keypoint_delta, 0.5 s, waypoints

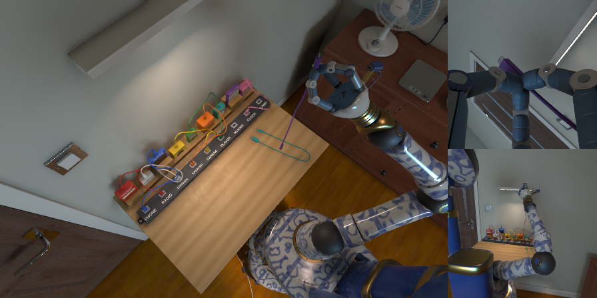R 189 436 363, -79 -52 33, -49 85 20, 0, tips 0 -7 131, 8 3 134, -8 3 134. Base. Camera 1052, 0 92 39, 100 0 0

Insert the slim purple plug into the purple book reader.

R481550479504490498487526505t500516486i473486470m528486470 B500500500
